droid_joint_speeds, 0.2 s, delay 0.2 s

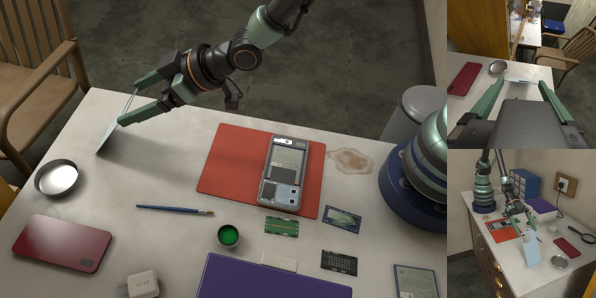R joints 41 26 123 -23 0, 408 -354 135, 61 -53 -58, -65 -76 1, 76. Camera 504 103 582, -31 -52 -80, -86 51 0

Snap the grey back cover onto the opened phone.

[0.00, 0.07, 0.33, -0.17, -0.01, 0.09]
